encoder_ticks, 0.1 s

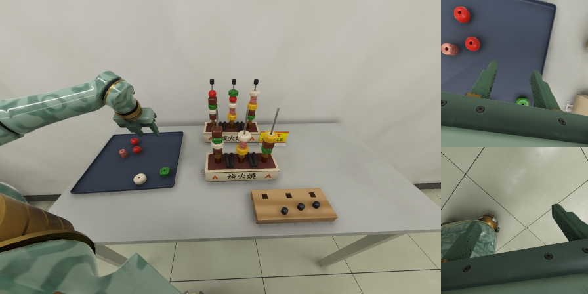R joints 18 63 -42 94 77 -72 44, 368 -434 598, 0 0 -100, 0 -100 0, 110. L joints 108 95 -92 120 -138 98 28, 440 507 941, 33 21 -92, 53 -85 0, 51. Torso joints 236. Base. Head 30 42. Camera 183 42 1277, 64 37 -67, 50 -87 0
2258,2769,1571,3116,2920,1231,2550,110,3279,3132,1005,3409,482,3159,2363,51,236,0,0,2048,2388,2525

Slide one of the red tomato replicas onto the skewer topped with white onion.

2259,2769,1571,3116,2919,1231,2550,110,3251,3147,995,3302,526,3064,2296,51,236,0,0,2048,2388,2525
